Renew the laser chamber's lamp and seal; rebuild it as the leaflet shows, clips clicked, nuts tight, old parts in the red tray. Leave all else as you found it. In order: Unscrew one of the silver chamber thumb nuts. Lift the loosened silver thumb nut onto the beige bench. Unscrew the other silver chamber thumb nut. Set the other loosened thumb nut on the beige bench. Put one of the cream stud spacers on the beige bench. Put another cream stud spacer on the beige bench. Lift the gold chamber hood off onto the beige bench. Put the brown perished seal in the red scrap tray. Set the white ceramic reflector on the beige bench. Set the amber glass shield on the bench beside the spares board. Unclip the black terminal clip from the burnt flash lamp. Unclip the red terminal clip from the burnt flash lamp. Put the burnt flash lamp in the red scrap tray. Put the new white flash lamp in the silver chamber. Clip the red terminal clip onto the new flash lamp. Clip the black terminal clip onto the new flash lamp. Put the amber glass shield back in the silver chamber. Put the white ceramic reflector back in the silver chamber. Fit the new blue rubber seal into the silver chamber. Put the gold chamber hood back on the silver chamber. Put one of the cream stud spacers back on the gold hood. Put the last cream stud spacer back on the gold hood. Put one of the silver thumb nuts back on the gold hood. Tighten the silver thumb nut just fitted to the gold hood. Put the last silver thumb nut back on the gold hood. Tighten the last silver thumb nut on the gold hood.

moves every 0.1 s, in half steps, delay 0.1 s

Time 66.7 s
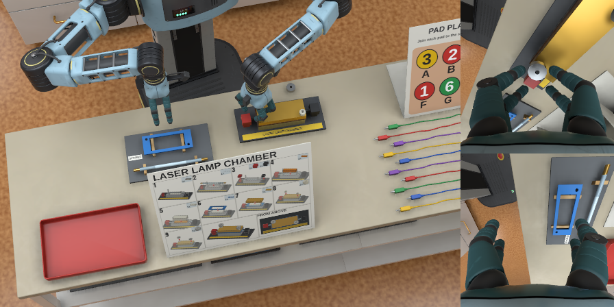C567 R441922471500600500516500401112t519434631i519566631m481566631r481434631e367886476 L508933470500600500566500425034t519525631i519475631m481477631r481523631e561876525

L494498525500654500500
L498498527500654500500r500501500
L504500526500654500500
L510500525500654500500i500501500e516508514
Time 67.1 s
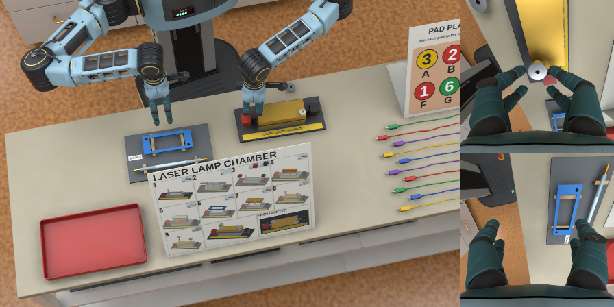C567 R441922471500600500516500401112t519434631i519566631m481566631r481434631e367886476 L507933474500600500473500404034t519525631i519474631m481475631r481524631e563879526

L514500522500654500500
L517498519500654500500
L521498515500654500500
L524500510500654500500
